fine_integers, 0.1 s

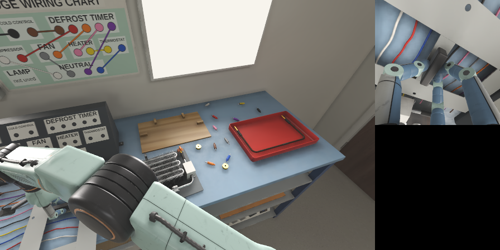R 405 526 34, 0 0 -100, 100 -1 0, 6, tips 0 -22 145, 6 3 144, -4 3 145. Base. Camera 55 185 633, 69 -22 -69, -30 -95 0
40522,52567,3422,-22280,-22142,-86,645,0,-2240,14499,574,319,14431,-361,300,14515,0,0,0

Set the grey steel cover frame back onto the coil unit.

40508,52522,5927,-22277,-22136,-76,3581,0,930,12537,-2895,-1639,10756,3042,-1795,10614,0,-5,0
